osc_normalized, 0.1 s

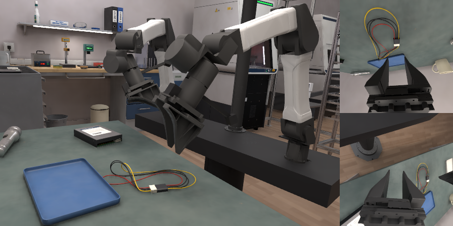R 326 -46 140, -20 50 -84, 49 80 36, 34. L 482 191 103, 52 -16 -84, 33 95 2, 42. Camera 884 602 312, -66 -72 -23, -74 66 6

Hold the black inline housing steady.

[0.004, 0.000, 0.002, 0.014, 0.010, -0.011, 0.09, 0.014, -0.006, -0.002, 0.000, -0.016, -0.011, -0.12]
